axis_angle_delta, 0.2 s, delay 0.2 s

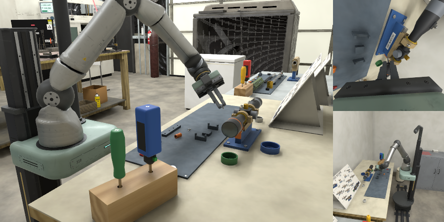R 487 349 115, 68 -38 -62, 72 46 51, 8. Base. Camera 791 -551 378, -49 82 -30, 86 51 -2

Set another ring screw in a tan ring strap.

position: 4.2 -2.9 2.6; rotation: -0.91 -0.06 0.41 35.0; gripper: 0.0
